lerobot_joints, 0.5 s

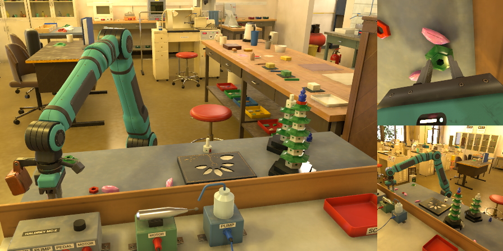R joints 14 19 95 0 66 72, 795 -179 24, -1 0 -100, 100 7 -1, 38. Camera 1660 185 619, -93 3 -37, 4 100 0
{"j1.pos": 13.6, "j2.pos": 18.6, "j3.pos": 94.9, "j4.pos": -0.3, "j5.pos": 66.4, "j6.pos": 72.3, "grip.pos": 35}

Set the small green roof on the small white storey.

{"j1.pos": 10.9, "j2.pos": 14.2, "j3.pos": 94.2, "j4.pos": -0.4, "j5.pos": 71.5, "j6.pos": 75.0, "grip.pos": 25}
